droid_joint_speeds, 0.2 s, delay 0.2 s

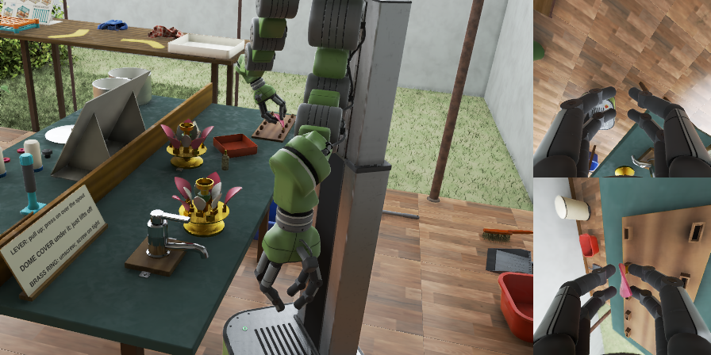R joints 99 42 -2 37 110 114 79, -127 -651 70, -50 32 -81, 68 -43 -59, 17, tips 19 -16 146, 18 17 147, -18 16 147, -18 -17 147. L joints 60 2 69 34 132 133 -111, 320 614 210, 0 0 -100, 100 -3 0, 17, tips 18 16 146, 18 -16 146, -18 -16 147, -18 16 146. Torso joints 819. Base. Camera 620 1291 796, -31 -85 -43, -95 32 6

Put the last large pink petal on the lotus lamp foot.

[0.00, -0.01, 0.01, 0.01, -0.01, 0.01, -0.01, 0.87, 0.000, 0.000, 0.000, 0.000, 0.000, 0.000, 0.000, 0.000, 0.000, 0.000, 0.000, 0.000, 0.00, 0.00, 0.00, 0.00, 0.00, 0.00, 0.00, 0.87, 0.000, 0.000, 0.000, 0.000, 0.000, 0.000, 0.000, 0.000, 0.000, 0.000, 0.000, 0.000, 0.000, 0.000, 0.000, 0.00]
